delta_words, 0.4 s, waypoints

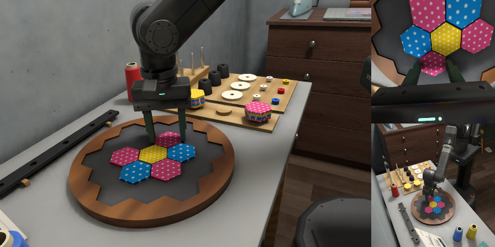R -60 304 471, 1 100 0, -100 1 -3, 54. Camera 334, -4 51 86, 100 7 0

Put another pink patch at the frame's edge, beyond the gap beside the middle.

R right 2 up 9 away 1 tipaway 0 open 10
